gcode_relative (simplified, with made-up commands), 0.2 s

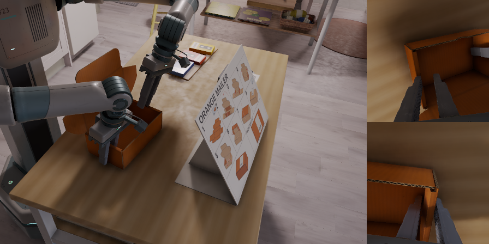R 609 -94 22, -19 -7 -98, 15 -99 4, 24. L 577 105 99, -12 -36 -93, 15 -93 34, 23. Base. Camera 1172 -490 768, -44 60 -67, 78 63 6

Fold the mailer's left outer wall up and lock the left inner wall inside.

T1 G91 G1 X0.5 Y1.6 Z18.1 A0.2 B0.0 C0.0 S32.7
T2 G91 G1 X0.8 Y0.0 Z-0.5 A0.0 B0.0 C0.0 S23.9
